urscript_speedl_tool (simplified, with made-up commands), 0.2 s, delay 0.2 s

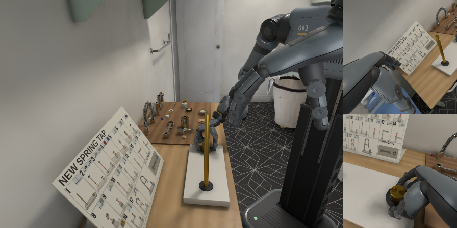R 120 528 757, -5 87 -50, -99 3 16, 35, tips 18 11 123, 26 79 125, 6 45 63, -14 43 56. L 156 149 288, -1 100 -1, 92 1 -40, 96, tips 17 13 122, 29 -106 123, 6 -107 125, -18 -107 121. Base. Camera 570, -3 42 91, 100 6 0

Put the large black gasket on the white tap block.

right: speedl(in_tool([0.000, 0.000, 0.000, 0.00, 0.00, 0.00]), a=5)
right: rq_move(151)
right: set_thumb([-0.001, -0.015, 0.000])
right: set_index([0.000, 0.011, 0.001])
right: set_middle([0.000, 0.000, 0.000])
right: set_ring([0.000, 0.000, 0.000])
left: speedl(in_tool([0.000, 0.000, 0.000, 0.00, 0.00, 0.00]), a=5)
left: rq_move(0)
left: set_thumb([0.000, 0.000, 0.000])
left: set_index([0.000, 0.000, 0.000])
left: set_middle([0.000, 0.000, 0.000])
left: set_ring([0.000, 0.000, 0.000])
set_base([0.000, 0.000, 0.00])
